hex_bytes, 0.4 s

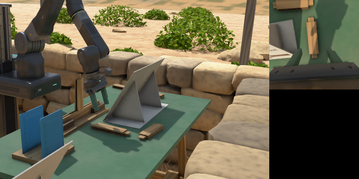R -126 491 1482, 28 96 -5, -44 8 -89, 72. Base. Camera 615, 1 27 96, 100 -4 0

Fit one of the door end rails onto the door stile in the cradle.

82778DA3372D79C7B5594800800800
